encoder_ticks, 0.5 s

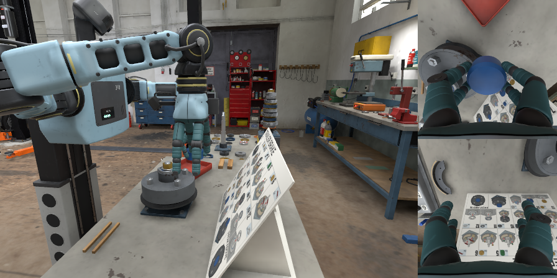R joints 105 61 -90 96 98 -101 -53, 483 -307 1102, 0 0 -100, 0 100 0, 112, tips 19 -66 131, 19 66 131, -19 66 131, -19 -66 131. L joints 89 22 -88 103 90 -92 -75, 414 18 1005, -1 -1 -100, 91 42 -1, 47, tips 20 30 130, 19 -33 131, -19 -33 131, -19 31 131. Torso joints 731. Base. Camera 584 -749 1258, -15 96 -25, 99 15 -1
3238,2737,1019,3143,3169,895,1439,112,19,-66,131,19,66,131,-19,66,131,-19,-66,131,3058,2303,1052,3219,3067,1003,1199,47,20,30,130,19,-33,131,-19,-33,131,-19,31,131,731,0,0,2048

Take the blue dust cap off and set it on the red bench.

3237,2738,1019,3144,3168,896,1439,112,19,-66,131,19,66,131,-19,66,131,-19,-66,131,2951,2394,964,3122,2954,1138,737,33,19,-2,117,19,17,105,-19,18,105,-19,-17,105,732,0,0,2048
